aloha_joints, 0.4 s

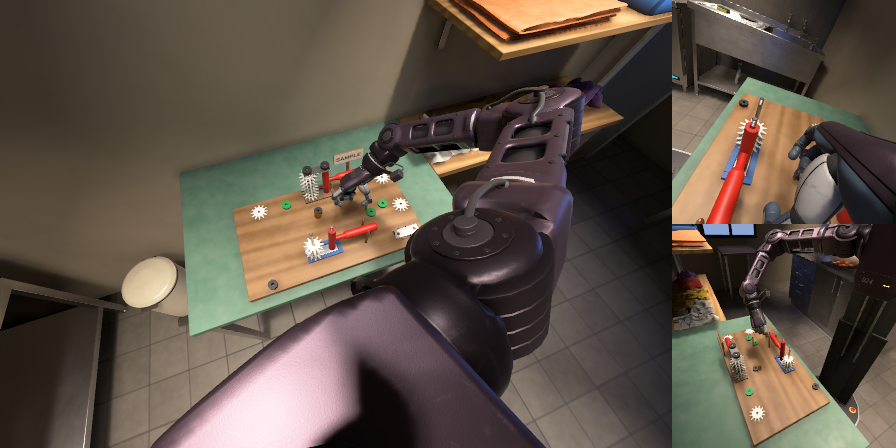R joints 53 80 -90 94 132 -45 -65, 348 -304 153, -27 20 -94, 59 81 0, 32, tips 13 9 92, 13 70 92, 5 36 62, -8 33 55, -18 33 50. Torso joints 810. Base. Head -39 62. Camera 100 -45 712, 37 -30 -88, -64 -77 0
[0.933, 1.389, -1.563, 1.647, 2.308, -0.789, -1.127, 0.40, 0.013, 0.009, 0.092, 0.013, 0.070, 0.092, 0.005, 0.036, 0.062, -0.008, 0.033, 0.055, -0.018, 0.033, 0.050, 0.810, 0.000, 0.000, 0.000, -0.688, 1.075]

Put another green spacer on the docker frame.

[0.725, 1.457, -1.536, 1.509, 2.705, -0.546, -1.280, 0.40, 0.013, 0.008, 0.092, 0.012, 0.070, 0.092, 0.005, 0.036, 0.063, -0.008, 0.033, 0.055, -0.018, 0.033, 0.050, 0.810, 0.000, 0.000, 0.000, -0.688, 1.075]
